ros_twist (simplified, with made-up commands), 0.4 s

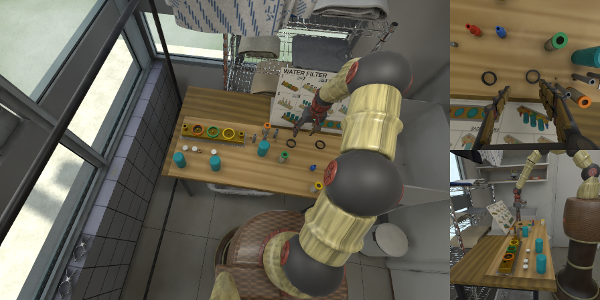R 623 -177 130, -1 1 -100, 0 100 1, 68. Base. Camera 43 192 1070, 44 2 -90, 5 -100 0

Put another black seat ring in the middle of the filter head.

twist: {linear: {x: -0.013, y: -0.220, z: -0.048}, angular: {x: 0.00, y: 0.00, z: 0.00}}
gripper: {position: 0.068}
cmd_vel: {linear: {x: 0.000, y: 0.000}, angular: {z: 0.000}}
